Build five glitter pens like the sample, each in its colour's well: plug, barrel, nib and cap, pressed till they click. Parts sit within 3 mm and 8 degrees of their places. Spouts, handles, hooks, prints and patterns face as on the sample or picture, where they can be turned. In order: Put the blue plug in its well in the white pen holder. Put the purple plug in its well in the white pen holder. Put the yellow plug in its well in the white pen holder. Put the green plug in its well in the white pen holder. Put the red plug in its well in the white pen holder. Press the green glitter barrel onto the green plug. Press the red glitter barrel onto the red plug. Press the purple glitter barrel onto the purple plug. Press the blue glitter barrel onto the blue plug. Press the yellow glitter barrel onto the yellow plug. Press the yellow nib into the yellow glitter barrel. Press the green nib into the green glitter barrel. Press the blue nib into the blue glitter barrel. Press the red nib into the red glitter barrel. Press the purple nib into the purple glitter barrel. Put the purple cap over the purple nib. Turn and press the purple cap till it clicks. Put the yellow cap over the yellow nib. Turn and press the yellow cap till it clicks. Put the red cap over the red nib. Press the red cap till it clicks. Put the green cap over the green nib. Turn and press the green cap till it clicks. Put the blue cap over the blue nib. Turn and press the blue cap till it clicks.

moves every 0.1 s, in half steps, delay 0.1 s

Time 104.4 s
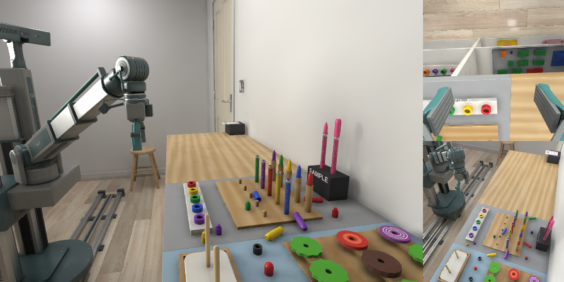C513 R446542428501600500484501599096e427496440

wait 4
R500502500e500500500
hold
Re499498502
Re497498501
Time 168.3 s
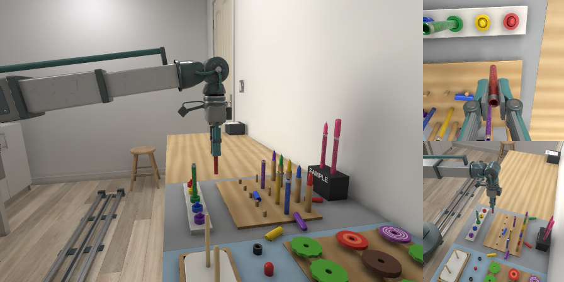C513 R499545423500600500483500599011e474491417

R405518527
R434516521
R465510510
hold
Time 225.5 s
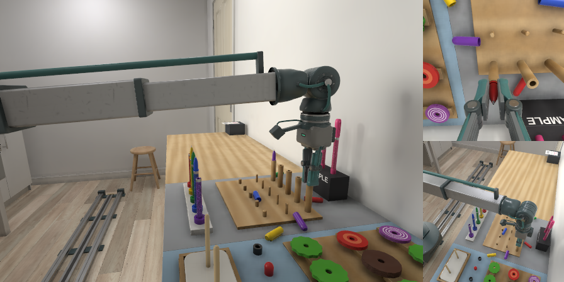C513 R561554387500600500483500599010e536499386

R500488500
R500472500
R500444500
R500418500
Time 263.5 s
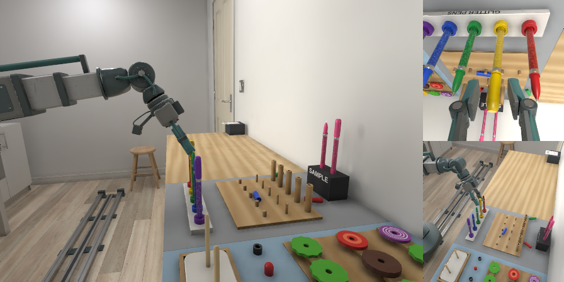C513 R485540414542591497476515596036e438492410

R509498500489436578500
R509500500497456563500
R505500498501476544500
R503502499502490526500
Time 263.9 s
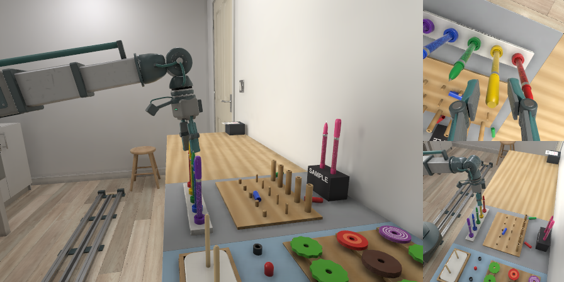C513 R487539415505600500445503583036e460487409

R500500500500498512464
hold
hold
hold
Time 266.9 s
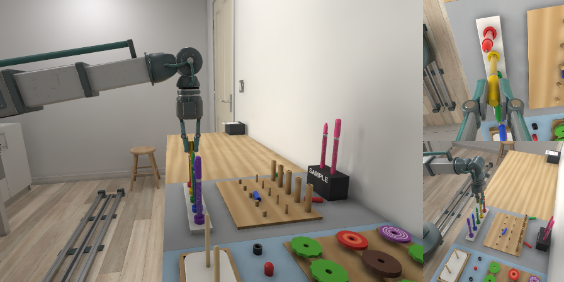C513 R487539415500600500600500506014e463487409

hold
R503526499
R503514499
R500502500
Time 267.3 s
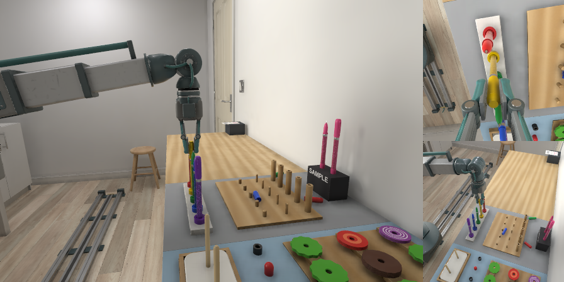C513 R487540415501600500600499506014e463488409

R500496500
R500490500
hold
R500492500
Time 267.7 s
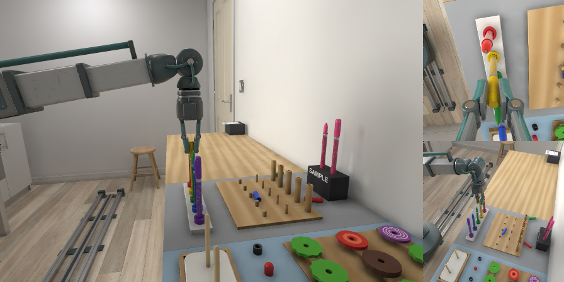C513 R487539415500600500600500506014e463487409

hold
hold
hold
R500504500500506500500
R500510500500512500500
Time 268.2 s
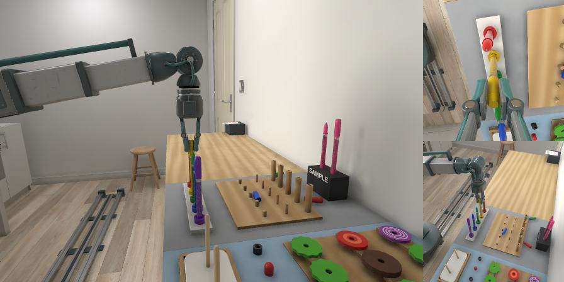C513 R487539415500600500600500506014e463486409

R500510500
R500508500500506500513
hold
hold
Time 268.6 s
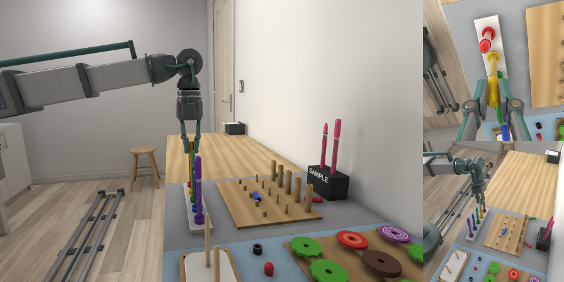C513 R487540415500600500600500501015e463487409

hold
hold
R500490500
R500474500
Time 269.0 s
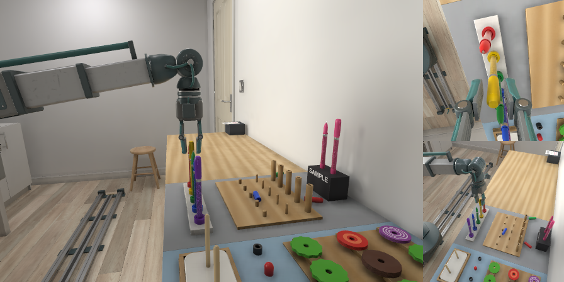C513 R487540415500600500600500501027e463487409

R500444500
R505420498
R535414494500492500500
R571424491500482500500
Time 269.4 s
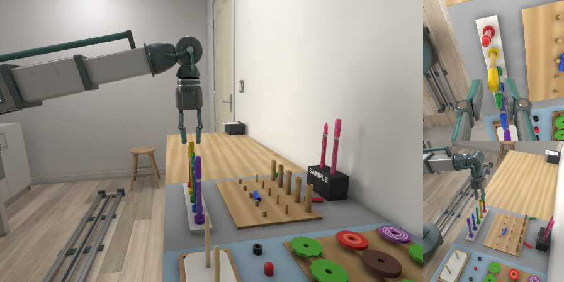C513 R488529414500600500600500502027e464478409

R609450485500470500500
R631476483500460500500
R641498480500454500500
R645512482500450500500
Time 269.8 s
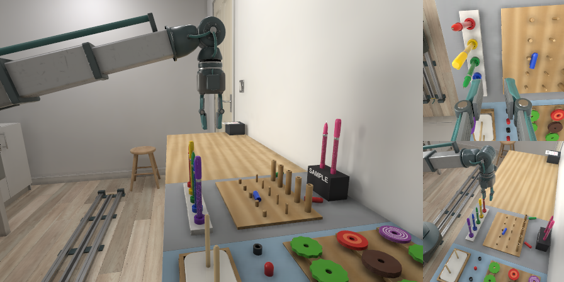C513 R507523412500600500598500522027e483472407

R645520482499448497500
R643528481499444497500
R640538482499442497500
R639546481498442499500
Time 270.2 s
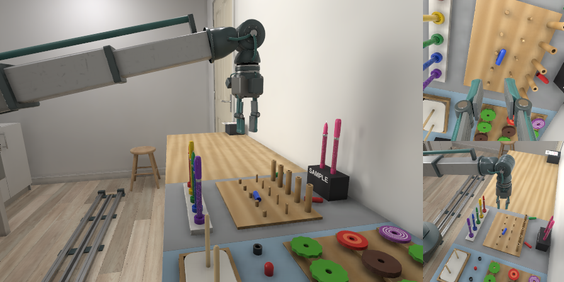C513 R531527409501600500586499551027e507475405

R633558482498442499500
R628568484498442499500
R621580484499444497500
R613590485499446497500
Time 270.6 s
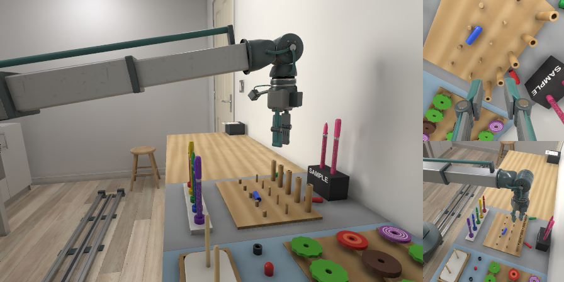C513 R553538406501600499565500576027e528484403

R602602485499448497500
R588612489498452499500
R567612491500458500500
R550604493500468500500
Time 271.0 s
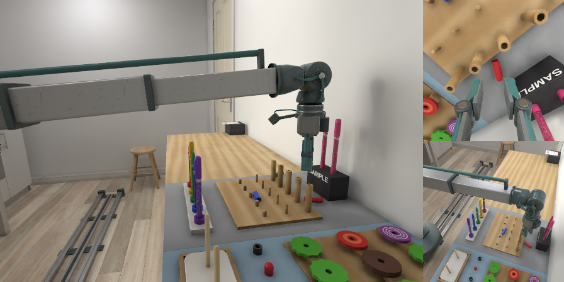C513 R569555404502600499541500591027e543500401

R530582496500478500500
R517556498498486499500
R507532499
hold
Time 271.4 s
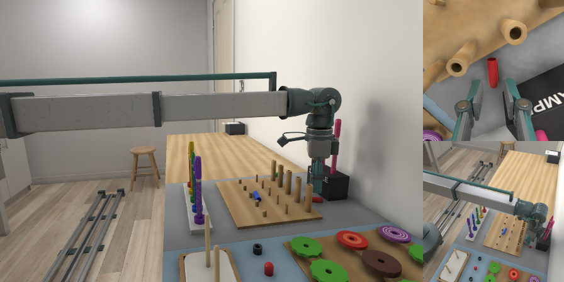C513 R573567403502600499531500595027e547510401

hold
hold
R500512500503498504500
R500524500503496506500
R501534498
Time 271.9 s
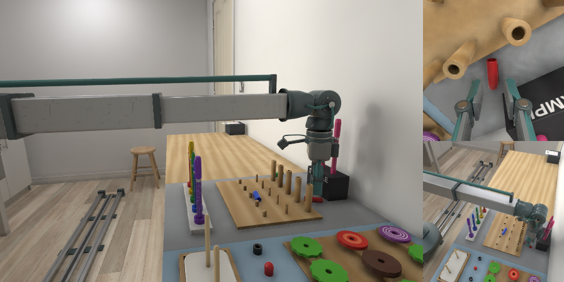C513 R573568403501600500530500595027e548512401

R500536500
R500530500
R500522500
hold
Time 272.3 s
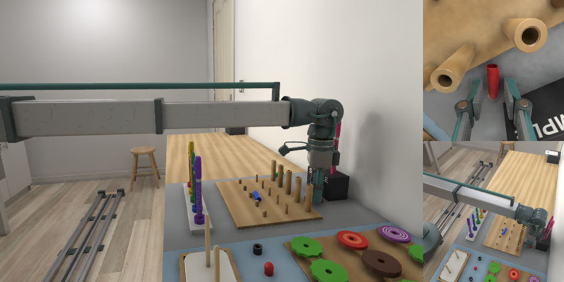C513 R573574403499600501529500596027e549517400

R500506500500500500473
hold
hold
hold
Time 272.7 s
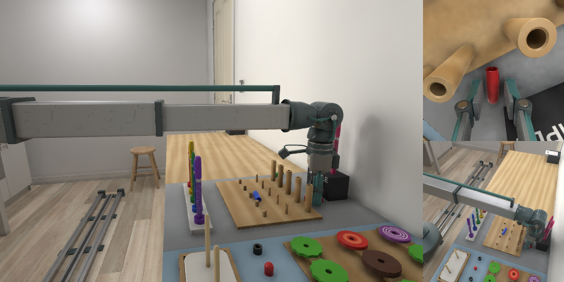C513 R573575403499600501529500596023e549517400

hold
hold
R501500498
R500484500
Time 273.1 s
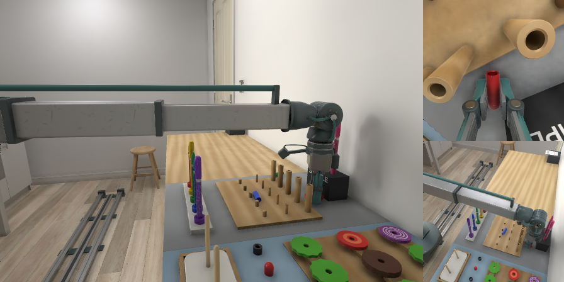C513 R573575403499600500529500596013e549517400

R500462500498502499500
R495426502490506497500
R485396503482514492500
R460380510469522485500
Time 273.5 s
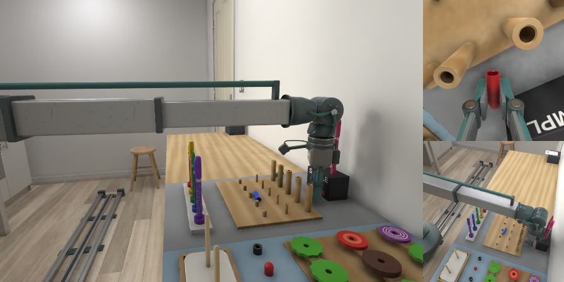C513 R573568403500600498530502595013e547508402

R436382517460528478500
R410398523451532468500
R392410530448534462500
R381428533447532455500
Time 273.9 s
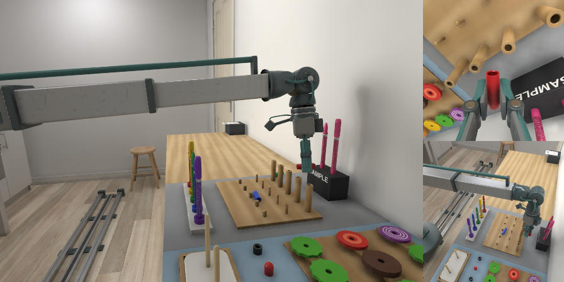C513 R562549406511596475546518587013e528495418

R376438534447530450500
R371448534449526444500
R368454537448522441500
R367462538452516439500
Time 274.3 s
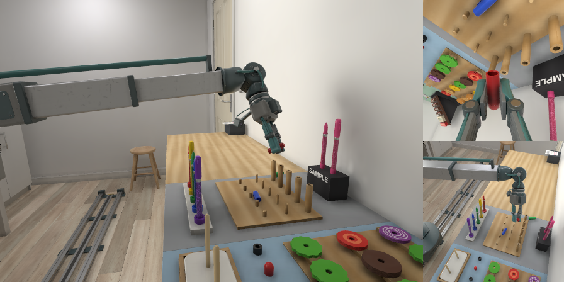C513 R541538412530578445566524571013e497497437

R366466540452512437500
R366472540456506439500
R363476541458502440500
R363478541460496444500
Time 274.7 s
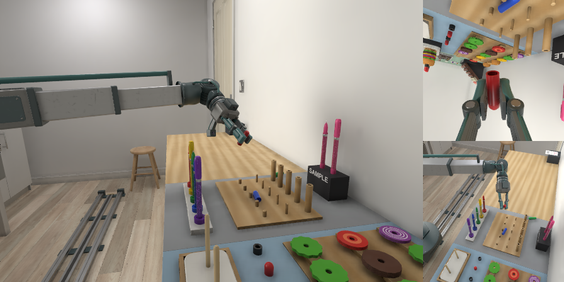C513 R519533418548547426578516560013e465509451

R363482541464494446500
R365486542467492452500
R372490541473490458500
R395496533481492469500
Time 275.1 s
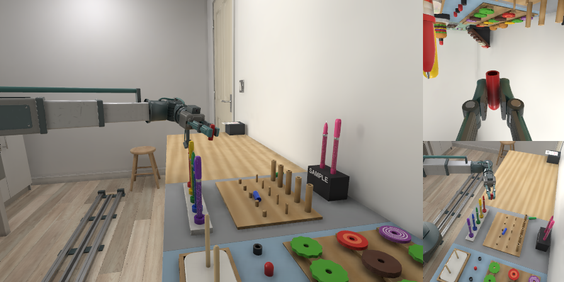C513 R496530425560514421579504561013e438522457

R424500522487494479500
R459502512
hold
R496500503
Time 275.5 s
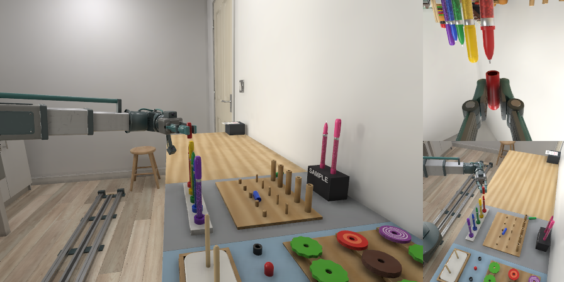C513 R484530429564500423577500564013e427527458

hold
hold
R506502494502500501500
R509502487504500505500
R509502487
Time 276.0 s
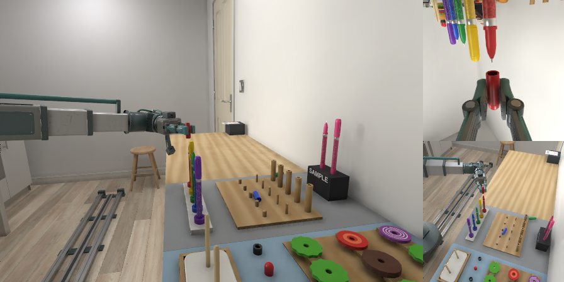C513 R484530429564501423577500564013e428527457

hold
hold
hold
R501508498
R502516497
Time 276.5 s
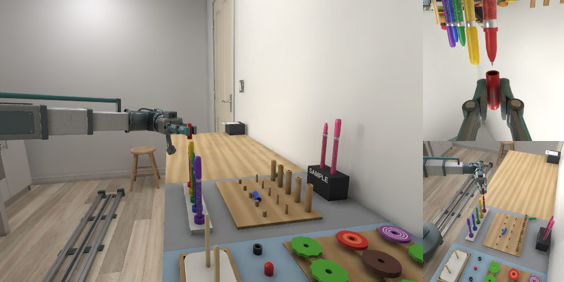C513 R485530427564503423577500564013e428526457

R501526498
R501530498
R500534500
R500534500
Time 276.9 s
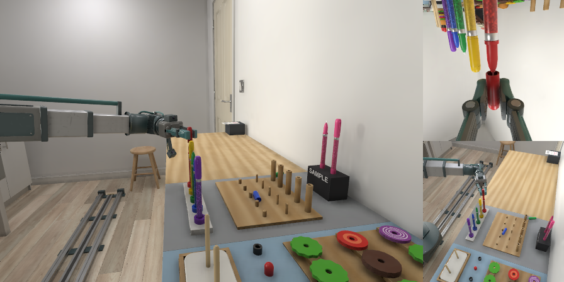C513 R485534427564503423577500564013e429530456

R502532501
R500526500
R500520500
R500514500500500500522
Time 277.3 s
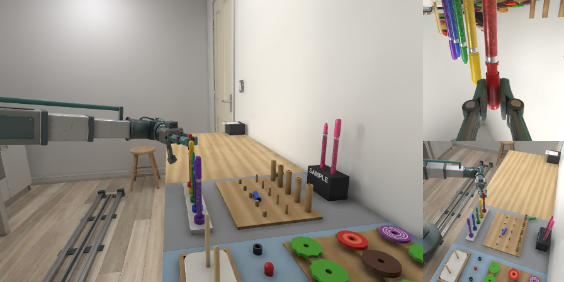C513 R485539427564503423577500564013e429534456

hold
hold
hold
hold
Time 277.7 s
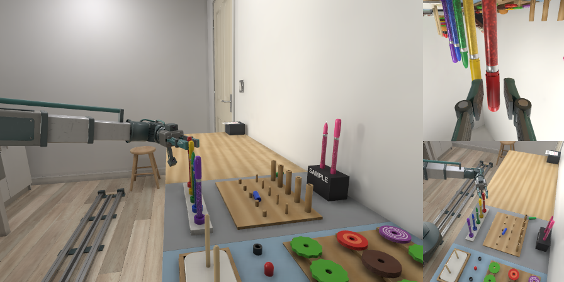C513 R485541427564503423577500564036e429535456

hold
R500500500502500501500
R500500500505500503500
R500500500510500508500
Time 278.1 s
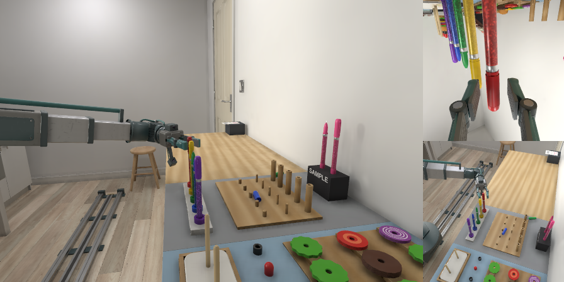C513 R485541427564503423577500564035e429534456

R500500500521500516500
R500500500531500526500
R499500502542500535500
R497500501550500541500
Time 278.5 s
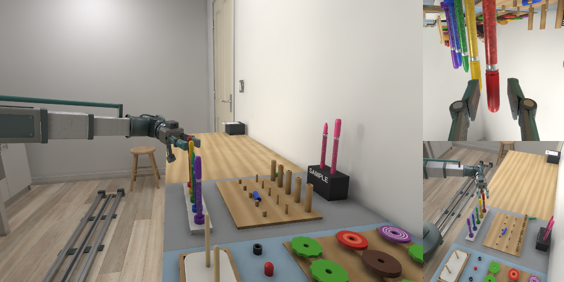C513 R485541427562519424577500564035e430525455

R498500503557500545500
R498498503559498551500
R499498502561490563500
R499498502559478576500
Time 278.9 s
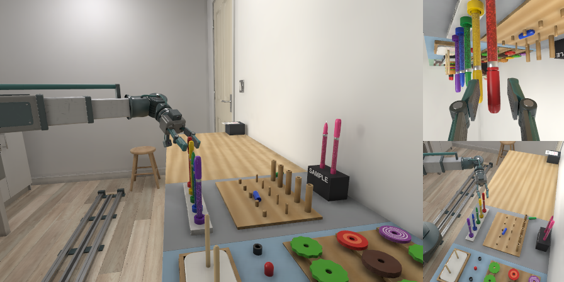C513 R485541427552557437577500564035e435506449

R499498502555454590500
R501496503553434594500
R501496503554426585500
R502496501553434570500
